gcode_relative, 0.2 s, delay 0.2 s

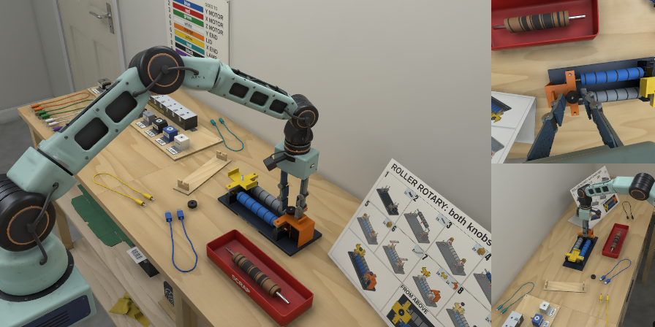R 654 -74 97, 0 0 -100, -16 99 0, 37. Base. Camera -72 -739 888, 54 63 -56, 77 -64 2

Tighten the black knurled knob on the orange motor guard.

G91 G1 X0.0 Y-0.2 Z-0.4 A-0.1 B0.0 C22.9 S36.9
